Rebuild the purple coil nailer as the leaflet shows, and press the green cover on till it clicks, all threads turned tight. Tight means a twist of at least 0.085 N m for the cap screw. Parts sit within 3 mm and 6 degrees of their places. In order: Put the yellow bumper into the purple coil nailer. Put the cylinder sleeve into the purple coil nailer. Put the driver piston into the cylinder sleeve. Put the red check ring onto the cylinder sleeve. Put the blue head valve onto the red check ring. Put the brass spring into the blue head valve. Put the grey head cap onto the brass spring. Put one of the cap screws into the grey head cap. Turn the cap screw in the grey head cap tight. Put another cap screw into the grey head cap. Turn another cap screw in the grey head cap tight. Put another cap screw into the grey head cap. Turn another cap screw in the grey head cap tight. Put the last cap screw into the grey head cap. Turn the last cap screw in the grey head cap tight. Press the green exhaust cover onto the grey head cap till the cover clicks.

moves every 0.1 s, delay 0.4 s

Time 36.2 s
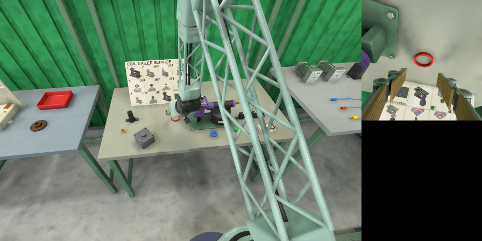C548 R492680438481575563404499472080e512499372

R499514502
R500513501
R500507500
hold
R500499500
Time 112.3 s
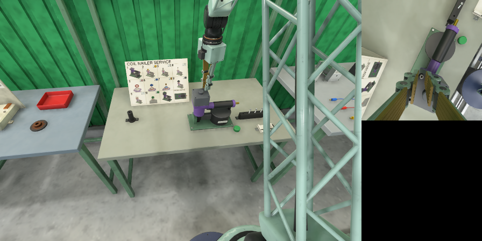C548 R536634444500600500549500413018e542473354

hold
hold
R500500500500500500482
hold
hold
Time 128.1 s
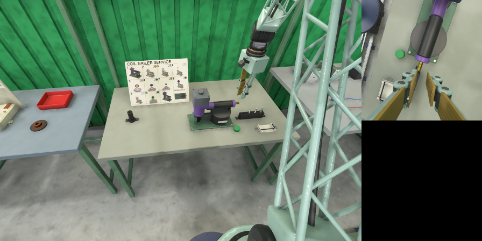C548 R592650444499600499466500594025e573482361

R513518500500495499500
R503510500501498498500
hold
R499499500
hold
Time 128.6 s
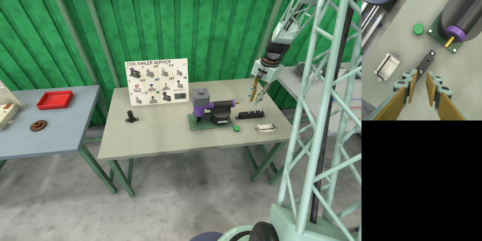C548 R612663444499600499440500580025e588493367

hold
hold
R500511500
R500521500499501501500
R500524500
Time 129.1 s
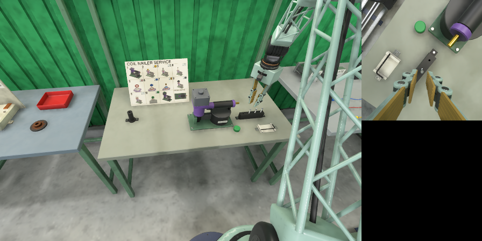C548 R612665444501600500439500580025e588493368

R500519500
R500514500
R500513500
R500507499
hold
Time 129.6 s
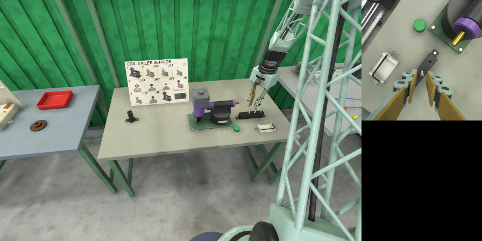C547 R612673444500600499440501580025e589499372

R500499500
R500500500500500500475
hold
hold
hold
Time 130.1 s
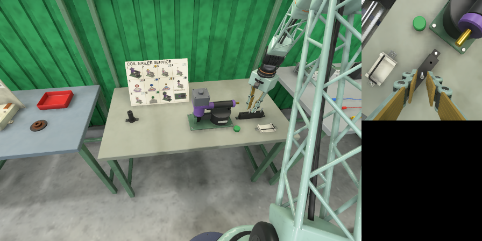C547 R612676444500600499440501580025e590501373

hold
hold
hold
hold
R500488500
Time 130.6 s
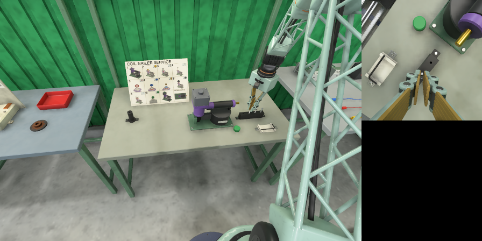C548 R612677444500600499440501580008e590501373

R500475500
R499465500
R498464501500498500500
R493463499499492500500
R487462497499485500500
R480461496499477500500
R474457494499470501500
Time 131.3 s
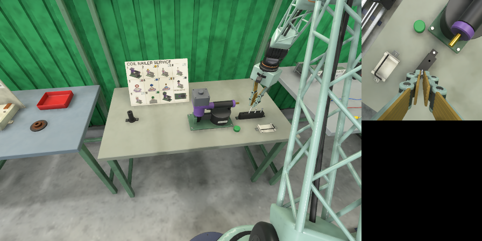C548 R612663444500600500439500579008e587493367

R470456494499467501500
R469456493499465501500
R469456493499464501500
R469459493498464501500
R468465494498463501500
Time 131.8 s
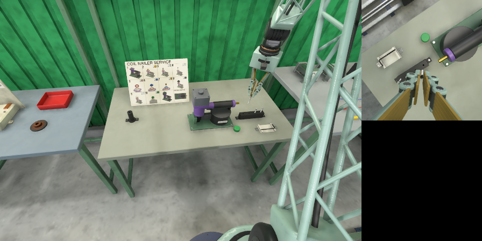C548 R600641442501600501410500544008e578478356

R468473494498463501500
R468481494499464501500
R468488493499464501500
R468493493499464501500
R469497493499464501500
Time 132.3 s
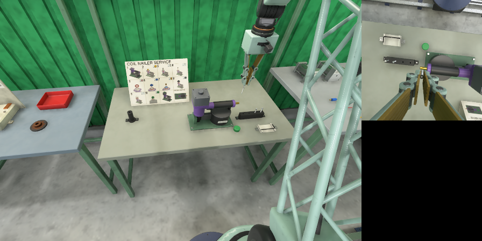C548 R583620438501600500403501477008e566466344

R469498494499463501500
R469497493499464501500
R469497493500464501500
R468497493500464502500
R469497493499464501500
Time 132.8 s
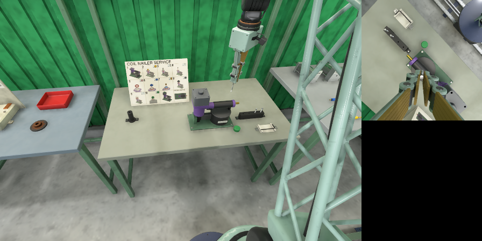C548 R566617434501600500441501420008e557462339

R469497493499464501500
R468497493499464501500
R469497493499464501500
R469497494500464501500
R469497494500464502500
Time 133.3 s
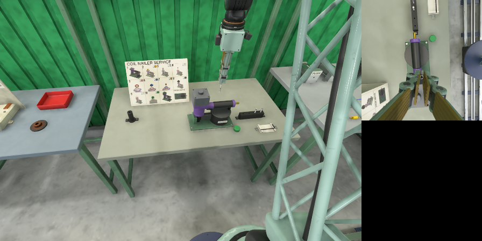C548 R549615430501600500506500400008e549460336

R468497493499464502500
R469498493499465501500
R471500493499467501500
R475502494500471501500
R483507496500480501500
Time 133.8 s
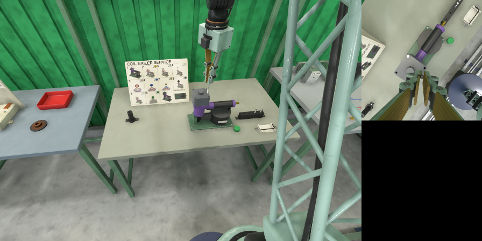C548 R532613427501600500568499427008e541458333

R490510498500489501500
R497508500500495502500
R500503500
hold
hold
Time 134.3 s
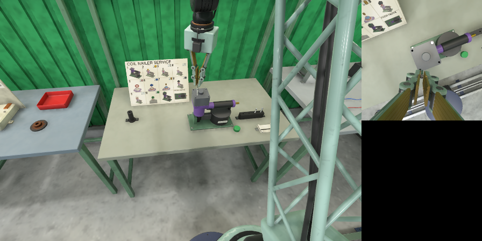C547 R521615424501600500593499463008e536458332

hold
R499502500500500499500
R498504500501500499500
R498505500
R499505500
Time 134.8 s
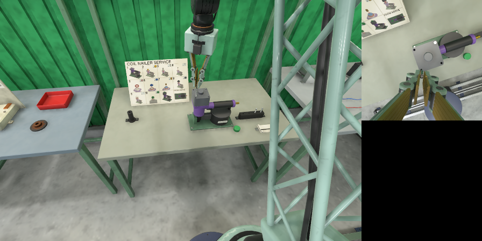C548 R520616424500600500594500465008e536459333

R500506500
R500506500
R501505500
R500505500
R500505500
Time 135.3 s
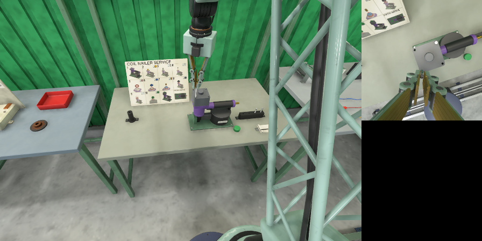C548 R519619424501600501594500465008e535459334

R500505500
R500505500
R500505500
R500506500
R500506500
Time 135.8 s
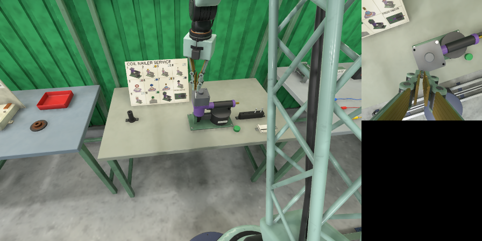C548 R520622424500600501594500465008e535460336

R500505500
R500505500
R500505500
R500506500
R500505500
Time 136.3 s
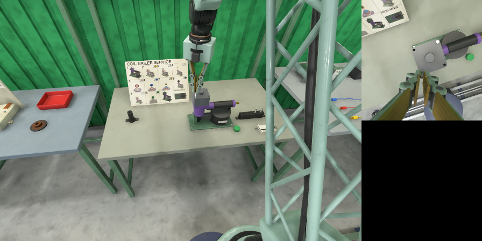C548 R520625424500600501594500465008e534461337

R500505500
R500505499
R500505499
R500505500
R500506500
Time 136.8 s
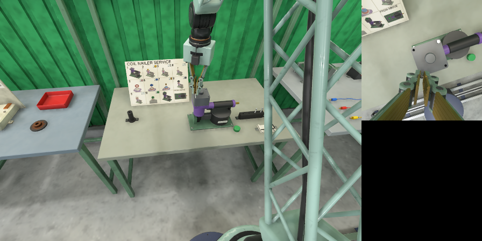C548 R519628424500600501594500465008e534462338

R500506500
R500506500
R500505500
R500505500
R501505500
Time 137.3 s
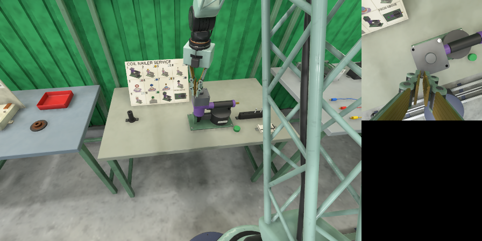C548 R519631424500600501594500465008e534464340

R501505500
R500503500
R500500500
R499500500
hold
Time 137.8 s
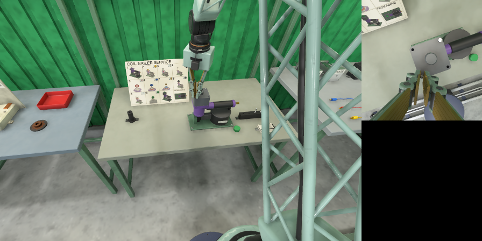C548 R520634424500600501594500466008e534465342

hold
hold
hold
hold
R499501501501503500500
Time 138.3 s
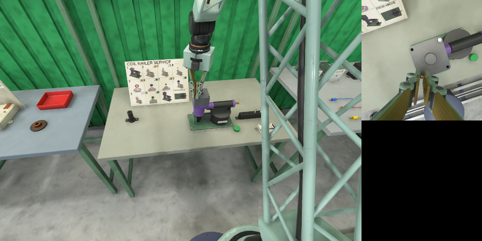C548 R520634424501600501594500465007e533465342

R499501501501517500500
R499501501500531500500
R499501501500538500500
R499501501500541500500
R499501500500541500500
R499501501500541500500
R499501500501541500500
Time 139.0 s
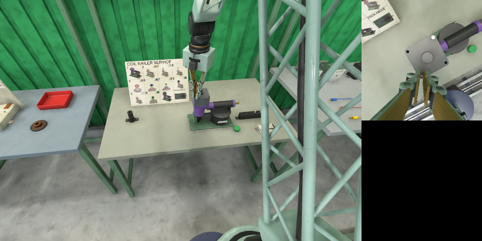C548 R520634424501600501578499438007e533465342

R499501501501541500500
R499501501500542500500
R499501501500542501500
R499501500501541501500
R499501500501541500500
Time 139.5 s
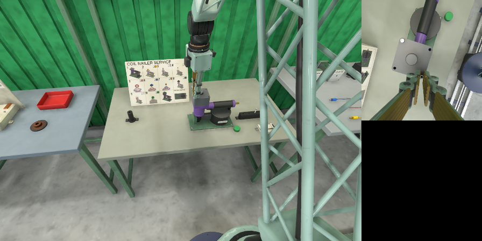C548 R520634424502600500513499401007e533465343

R499501501500541500500
R499501501500541500500
R499501501501541500500
R499501501500541500500
R499501501500542500500
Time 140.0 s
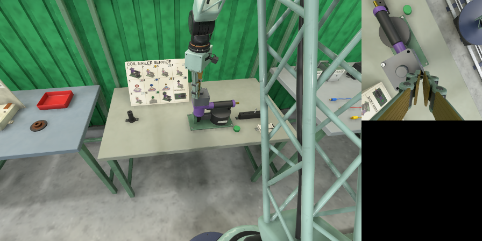C548 R520634424501600499439500420007e533466343

R499501501501542500500
R499501501501541500500
R499501501501541500500
R500501501500541500500
R500501501500541500500
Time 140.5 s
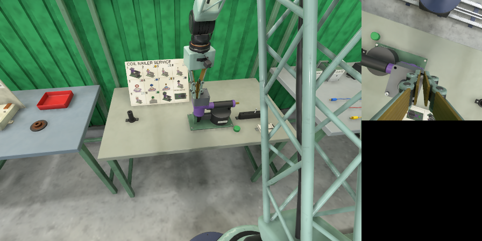C548 R520634424500600498402500478007e534466343

R500501501500541500500
R499501501501542500500
R500501501501542500500
R500501501501541500500
R500501501500541499500
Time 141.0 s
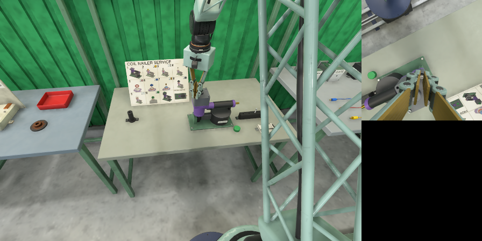C548 R520634424500600499415501552007e534466343

R500501501500541499500
R500501501500541500500
R500501501501541500500
R500501501501542500500
R500501501500542500500
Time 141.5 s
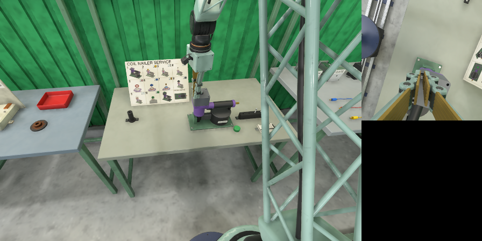C547 R520634424500600499484501599007e534466343

R500501501500541500500
R500501501500537499500
R500501501501523499500
hold
hold
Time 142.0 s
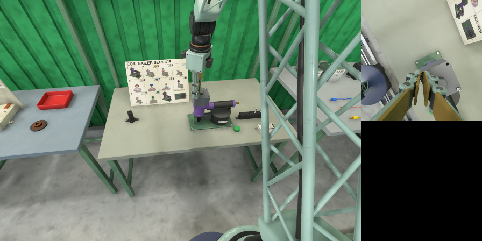C547 R520634424500600499551501586007e534465343

R500500500
hold
hold
hold
hold
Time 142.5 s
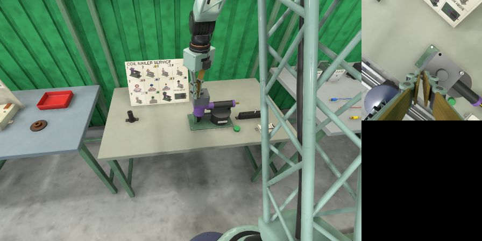C548 R520634424500600499578500563007e534465343

R500500500500500500510
hold
hold
hold
R500500500500493500500
R500500500500478500500
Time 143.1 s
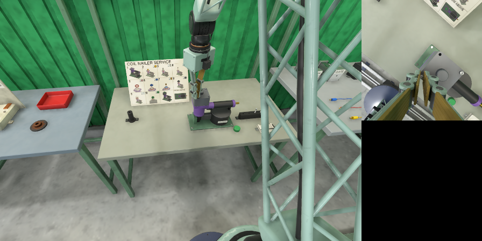C548 R520634424500600500578500563008e534465343

R500500501500466500500
R500500501500461501500
R501501500500461501500
R501500499500460500500
R500500500500459500500
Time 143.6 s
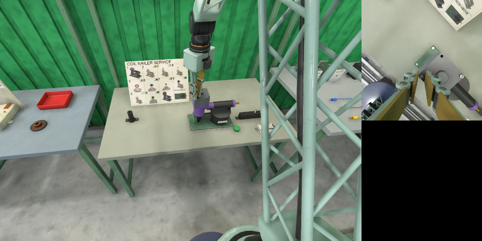C548 R520634424500600500568500574018e534465343

R499500500500459500500
R500500500500460500500
R500500500500460500500
R500500500500459500500
R500500500500459500500
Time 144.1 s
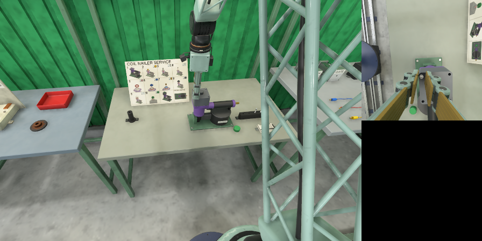C547 R520634424500600500491500600018e534465343

R500500500500460500500
R500500500500460500500
R500500500499460500500
R500500500500460500500
R500500501500459500500
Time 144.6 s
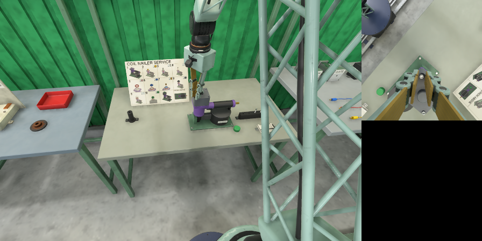C548 R520634424500600500424500565018e534465343

R500500500500459500500
R500500500500460500500
R500500499500460500500
R500500500500460500500
R500500500500460500500
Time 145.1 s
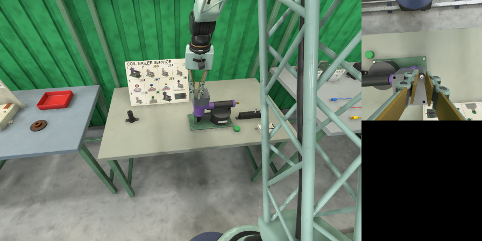C548 R520634424500600500400500493018e534465343

R500500500500459500500
R500500500500459500500
R500500500499460500500
R500500500499460500500
R500500500500459501500
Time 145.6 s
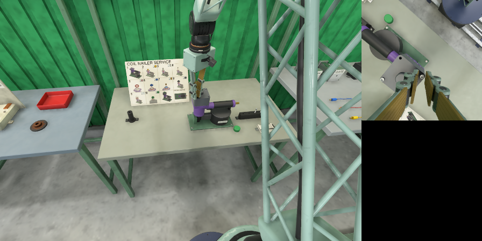C548 R520634424500600500433500425018e534465343

R500500500500459501500
R501500500500460500500
R500500500500460500500
R500500500500460500500
R500500500500460500500
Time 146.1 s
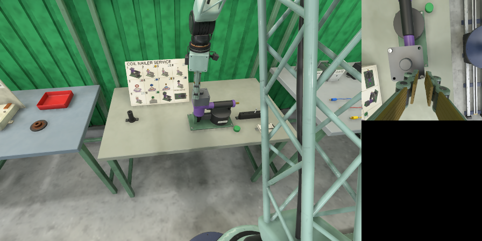C548 R520634424500600499497499400018e534466343

R500500500500459500500
R500500500500459501500
R500500500500467501500
R500500500500484500500
hold
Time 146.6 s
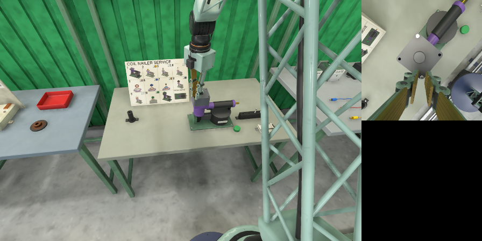C548 R520634424500600499573499432018e534465343

hold
R500500500500500500482
R500500500500500500500
hold
hold
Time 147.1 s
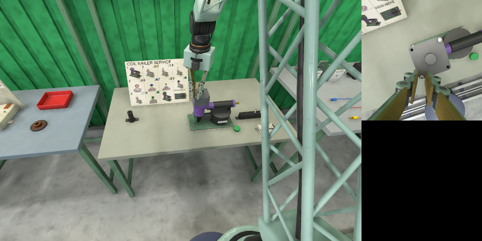C548 R520634424500600500593500464018e534465343

hold
hold
R500500500500508500500
R500500500500524500500
R500500500500536500500
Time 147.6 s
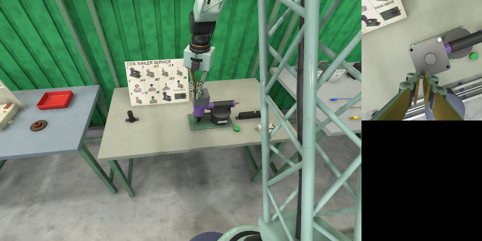C548 R520634424500600500593500464008e534465343

R500500500500540500500
R500500500500541500500
R500500500500541500500
R499500500500540500500
R499500500500540499500
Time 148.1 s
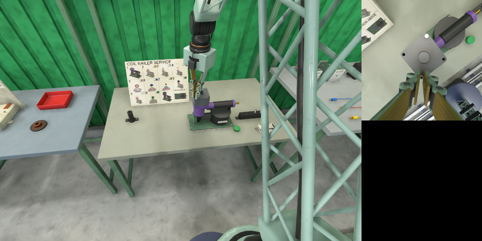C548 R520634424500600499567500425007e534465343

R499500501500540499500
R499500501500541500500
R500500501501541501500
R500500501501540500500
R499500501500540500500
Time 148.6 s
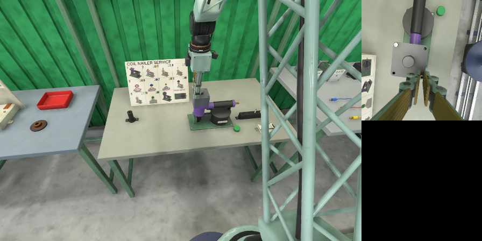C548 R520634424501600499496499400007e533466343

R499500501500541500500
R499500501500541500500
R500500501501540500500
R500500502501540500500
R500500502501541500500
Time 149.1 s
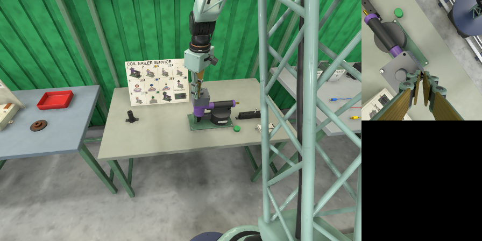C548 R520634424500600499433500426007e534465343

R500500502500541500500
R500500502500540500500
R500500502500540500500
R500500502501540500500
R500500502501541500500
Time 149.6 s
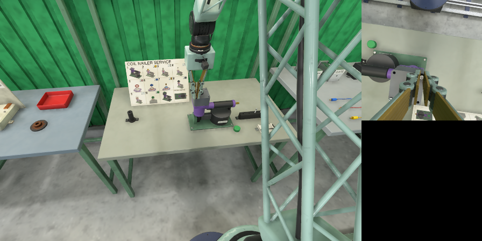C548 R520634424500600499400500495007e534465343

R500500502501541499500
R501500502500540499500
R501500501501540500500
R501500501501540500500
R501500501500541500500
